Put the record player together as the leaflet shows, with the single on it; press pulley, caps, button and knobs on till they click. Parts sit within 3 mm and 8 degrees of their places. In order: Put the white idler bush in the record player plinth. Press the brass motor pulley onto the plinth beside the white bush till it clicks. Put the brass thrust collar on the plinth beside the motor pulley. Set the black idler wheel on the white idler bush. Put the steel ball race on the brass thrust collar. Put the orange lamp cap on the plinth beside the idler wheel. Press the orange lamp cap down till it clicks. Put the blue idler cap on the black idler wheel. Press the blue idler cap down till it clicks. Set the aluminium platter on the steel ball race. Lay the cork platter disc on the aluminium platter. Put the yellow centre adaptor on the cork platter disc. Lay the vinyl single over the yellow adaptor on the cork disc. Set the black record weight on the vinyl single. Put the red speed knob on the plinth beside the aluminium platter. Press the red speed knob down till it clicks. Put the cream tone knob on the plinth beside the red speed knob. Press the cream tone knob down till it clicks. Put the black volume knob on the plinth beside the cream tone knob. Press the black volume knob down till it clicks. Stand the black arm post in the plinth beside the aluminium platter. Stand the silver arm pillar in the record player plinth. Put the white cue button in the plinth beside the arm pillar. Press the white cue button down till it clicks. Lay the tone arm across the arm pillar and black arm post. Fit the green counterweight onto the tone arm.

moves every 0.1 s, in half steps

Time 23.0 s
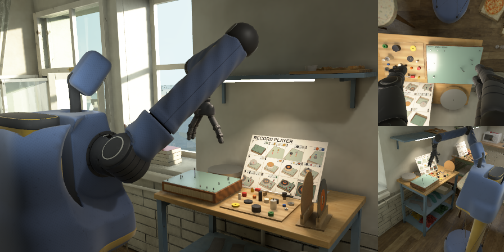C509 R516578660500600500423500563152t500408677i515590678m485590678e543473554

R496498500
B501505494
B503517480
B506533463
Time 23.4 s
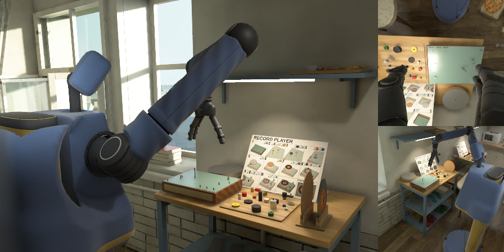C509 R517578659499600500424499565152t500408677i515590678m485590678e541473552

R493496505 B509545449
B511551442
B510551442
B508544450
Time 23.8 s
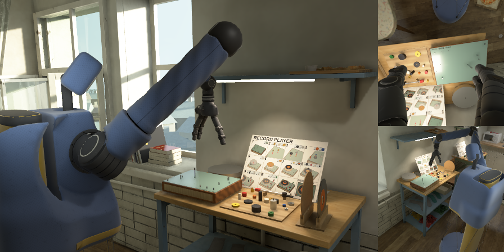C509 R521578654500600500437500578152t500408677i515590678m485590678e528473545

B506530465
B503514484
hold
B500501500
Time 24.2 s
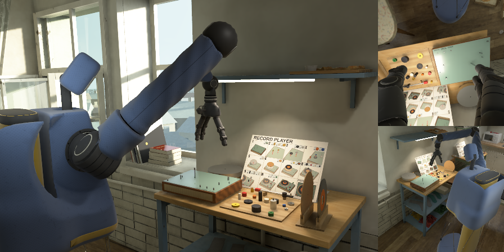C509 R523578651499600500440499580152t500408677i515590678m485590678e523473541

B500502498
B500503496
B501504495
B501505495
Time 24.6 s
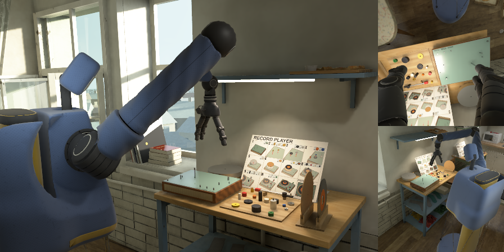C509 R523578651500600500441500581152t500408677i515590678m485590678e522473541

B501506494
B501506492
B501507491
B501508491
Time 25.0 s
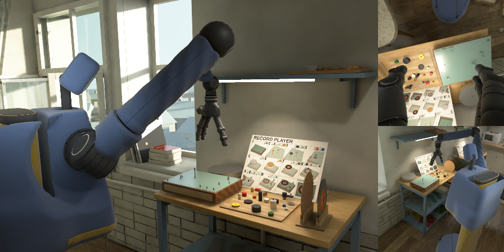C509 R524578650500600500443500582152t500408677i515590678m485590678e520473540

B501509491
B502509490
B502510489
B502510488
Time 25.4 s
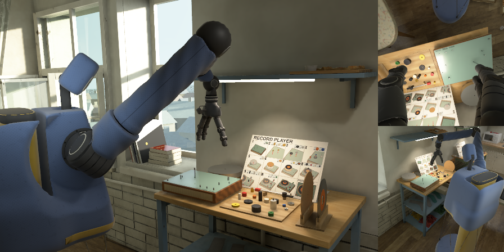C509 R524578649500600500446500584152t500408677i515590678m485590678e518473539

B502511488
B502511488
B501511487
B501511487
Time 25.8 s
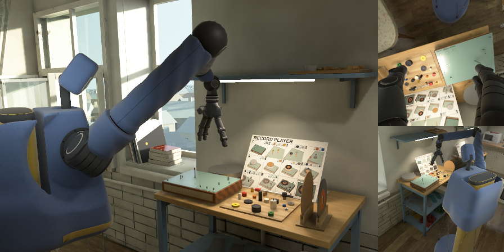C509 R525578647500600500449500586152t500408677i515590678m485590678e514473538

B502511488
B502511488
B502511488
B502510488
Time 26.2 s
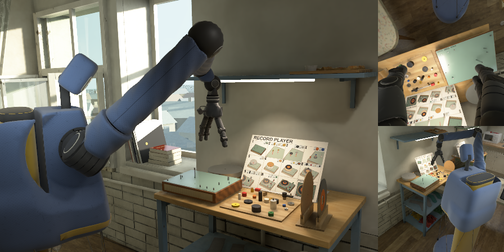C509 R525578646500600500452500588152t500408677i515590678m485590678e511473537

B502510488
B501510489
B501509490
B501508490
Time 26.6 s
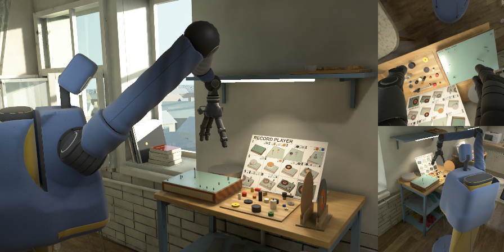C509 R526578644500600500455500589152t500408677i515590678m485590678e508473536

B502508491
B502508492
B501507493
B501506493
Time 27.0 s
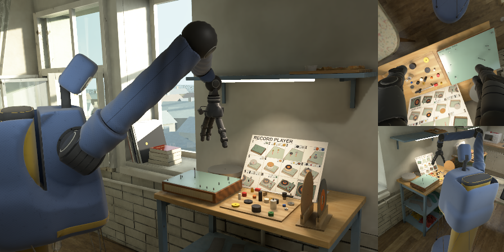C509 R526578643499600500457500590152t500408677i515590678m485590678e506473536

B501505494
B500504495
B500503497
B500502498
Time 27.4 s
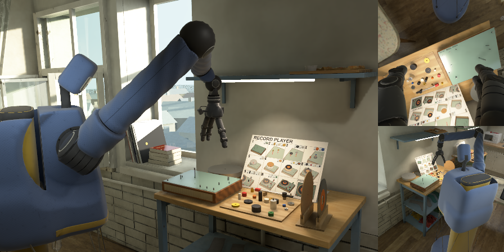C509 R526578643500600500458500591152t500408677i515590678m485590678e504473535

hold
hold
hold
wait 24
Rt500501498i500495499m500495499
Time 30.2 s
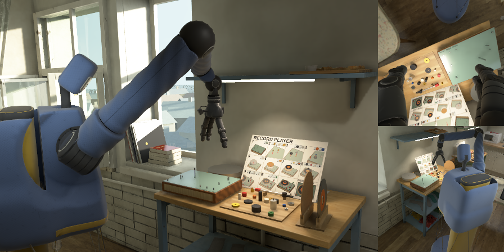C509 R526578643500600500458500591152t500408677i515590678m485590678e504473535

Rt500510503i500481505m500481505
Rt500535509i500466507m500466507
Rt500538509i500466506m500466506
Rt500531505i500465502m500465502
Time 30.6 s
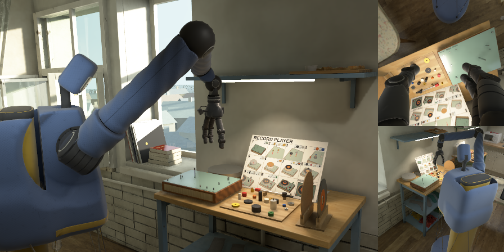C509 R526578643500600500458500591092t500441685i515556685m485556685e504473535

Rt500518501i500473499m500473499
Rt500513498i500480497m500480497
Rt500512497i500485496m500485496
Rt500514495i500489495m500489495
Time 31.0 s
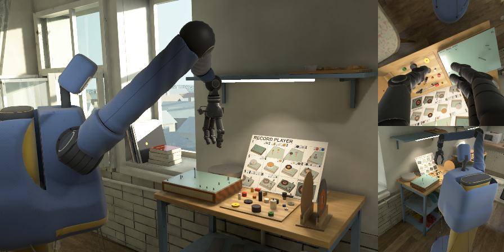C509 R526578643500600500458500591049t500459683i515530681m485530681e504473535

Rt500516493i500492496m500492496
Rt500513494
hold
hold
hold
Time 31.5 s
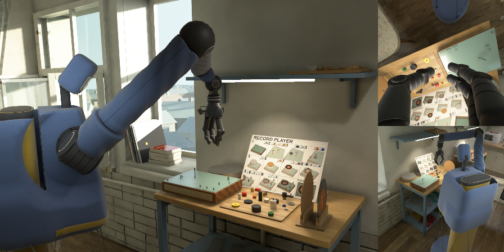C509 R526578643500600500458500591028t500474676i515525678m485525678e504473535

R496496502
R494496501
R494496501
R496496502
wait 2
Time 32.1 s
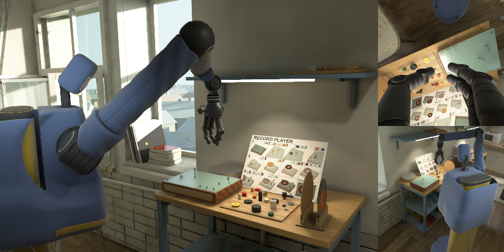C509 R526578643500600500458500591028t500474676i515525678m485525678e504473535

R515492493500496500500t500485494i500514489m500514489
R536486486500490500500t500489488i500510482m500510482
R555486475500470500500t500492483
R565492470500450500500t500502487i500498491m500498491e495494493
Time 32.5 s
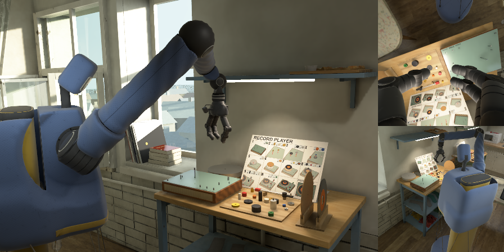C509 R533576640499600500449499586046t500464666i515533663m485533663e503473533

R582496464500438498500t500504493i500492497m500492497e492492497
R597496458500434498500i500488499m500488499
R607496453498432498500t500503500i500489500m500489500
R609498453498432498500t500505500i500495500m500495500
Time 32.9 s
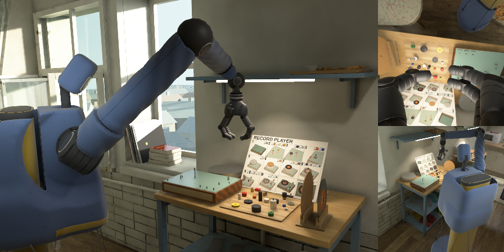C509 R553576631499600500415499553032t500469658i515523660m485523660e502471533

R607498455500432498500t500507500i500496500m500496500e500496522
R607498453500432498500t500505500i500498500m500498500e499496526
R608496451500432496500t500504500e503498534
R607498453500430496500t500504500e508504541
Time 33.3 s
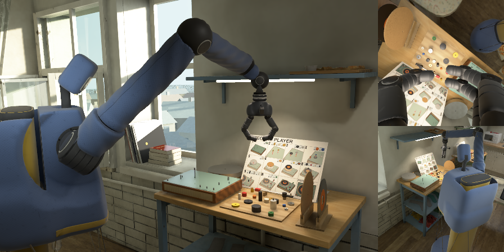C509 R574576622498600500401498513022t500475659i515519660m485519660e502470538

R603504456498432496500t500500499e522520536
R595514459498434496500t500503498i500497499m500497499e542544526
R580540466500446498500t500503500i500500501m500500501e558568506
R563568470500460498500t500504499i500498499m500498499e567584491
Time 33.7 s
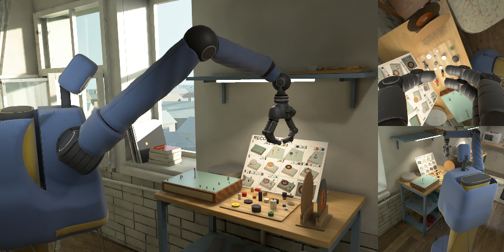C509 R597580613499600500408499461017t500478658i515518660m485518660e508477543

R538596482498478498500t500501501i500501500m500501500e567592479
R515614493t500500501i500501500m500501500e561594470
R500622500e551588471
R496622502e551598469
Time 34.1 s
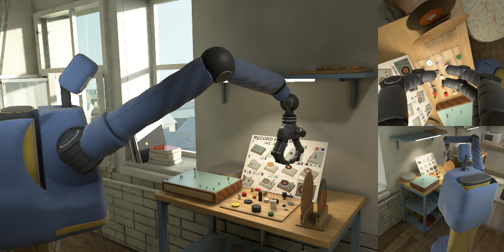C509 R603600610499600500412499452016t500479658i515518660m485518660e520495537

R496622502
R498622500
R496616502e538590484
R496606502e534590483
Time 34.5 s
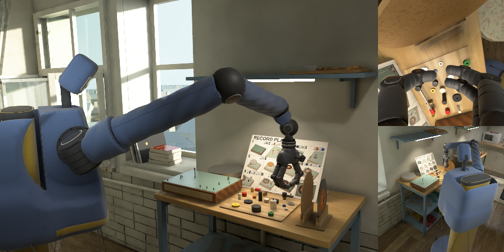C509 R603629610499600499412499452017t500479659i515519660m485519660e529513533

R496584498e523568488
R496556502e514542499
R496526504e508522503
hold
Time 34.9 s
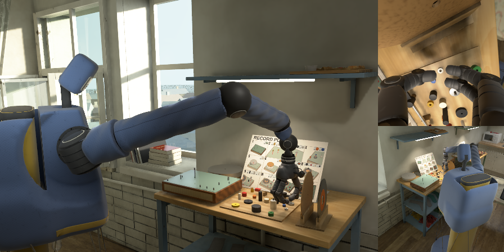C509 R603643610500600500412499452017t500479659i515519660m485519660e532522532

hold
hold
hold
hold
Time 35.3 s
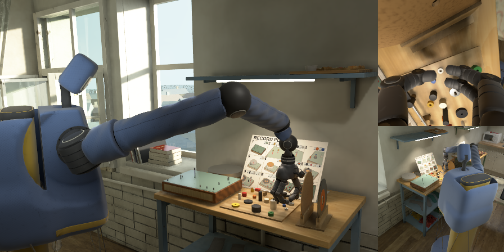C509 R603643610500600500412500452017t500479659i515519660m485519660e532522532

R498518500
R498538502e512544499
R498544502e515558493
R498534500
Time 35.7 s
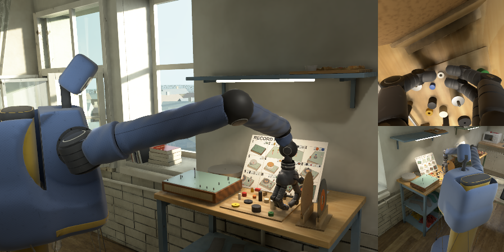C509 R603651610500600500412500452017t500479659i515519660m485519660e534528531

R498518500
hold
hold
hold
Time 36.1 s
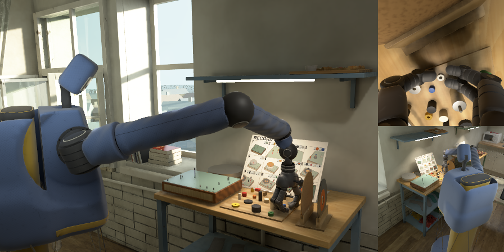C509 R603652610500600500412500452017t500479659i515519660m485519660e534530531

Rt500505500i500496500m500496500
Ri500495500m500495500
Rt500505500i500495500m500495500
Rt500504500i500495500m500495500
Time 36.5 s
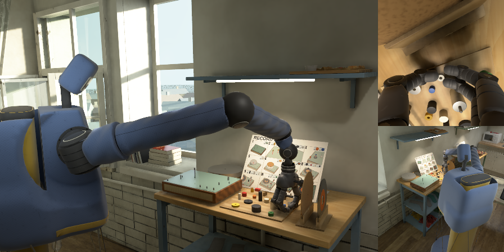C509 R603652610500600500412500452008t500484659i515514660m485515660e534530531

Rt500499500i500495500m500499500
Ri500495500m500500499
Ri500495500m500500499
Rt500502499i500500499m500498499
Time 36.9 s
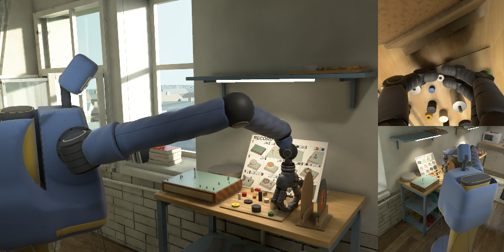C509 R603652610500600500412500452006t500483659i515508660m485514660e534530531

Rt500504498i500500499m500496499
Rt500506497i500499498m500495498
R496492502
R496470502
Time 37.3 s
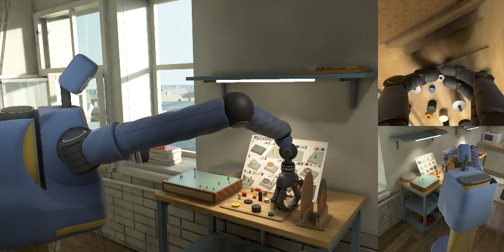C509 R603652610500600500412500452004t500484659i515508658m485515661e534530531

R498440502t500505498
R496406502m500494497
R489386507
R466386523500500500500e481444504
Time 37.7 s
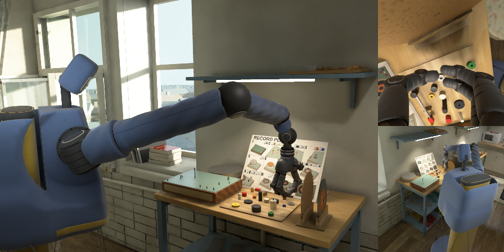C509 R602632611500600500412500453004t500485659i515508658m485515661e532522530

R439402542500498500500e481448506
R414436560e487464509
R396468572500496500500e496482518
R390490575500496502500e500490522
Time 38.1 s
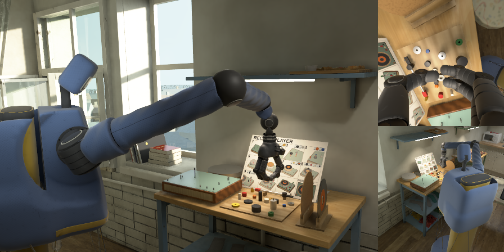C509 R583621624501600500413501451004t500485659i515508658m485515661e528512530

R390496577500496502500e492472535
R388500577500496502500e490468541
R386498577500496502500e496480542
R386498577502496502500e502494540
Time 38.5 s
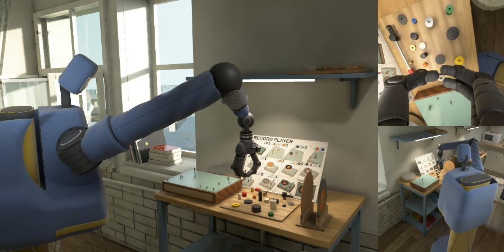C509 R560621639501600500414501448004t500485659i515508658m485515661e526506537

R388498577502496502500e503498547
R390500575500496502500e503500553
R390500577500494502500e500500558
R388498577e500500562
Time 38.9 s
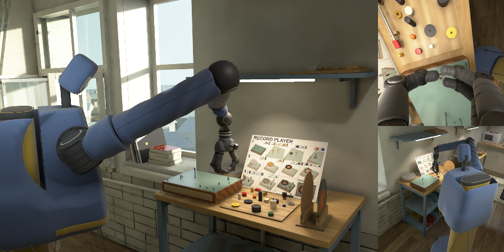C509 R537621655501600500416501445004t500485659i515508658m485515661e526504549

R388498577502496502500e497500566
R390496577502496500500e495498570
R390498575500496500500e492500578
R390498575500496502500e490500581
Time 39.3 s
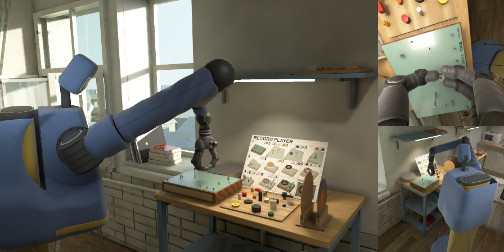C509 R514621671501600500418501443004t500485659i515508658m485515661e524502565

R388498577502496502500e488502583
R390498577502496502500e483502587
R390502573500496502500
R396516570500496500500
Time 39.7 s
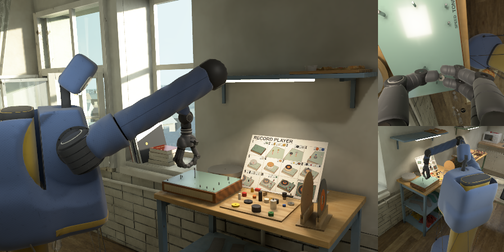C509 R491622686501600500419500441004t500485659i515508658m485515661e519501584

R409532561502496500500
R440542540
R472544519
R491530505
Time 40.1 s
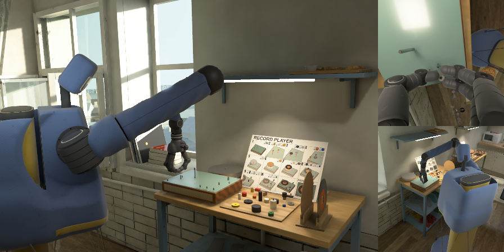C509 R481630693501600500420501440004t500485659i515508658m485515661e518507597

hold
hold
hold
hold
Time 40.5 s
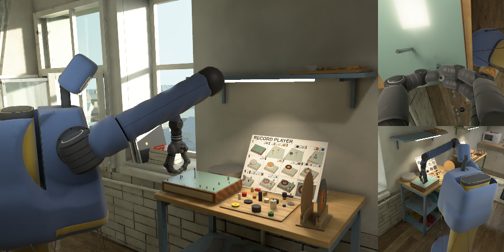C509 R480631694500600501420501440004t500485659i515508658m485515661e518508598

R502500498
R506500497
R508500497e500498496
R508500497
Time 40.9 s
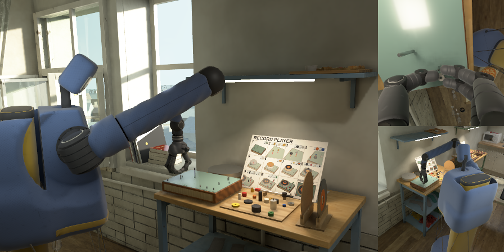C509 R482631693500600501420501440004t500485659i515508658m485515661e518508597

R508498497
R508498497
R508500497
R508500497
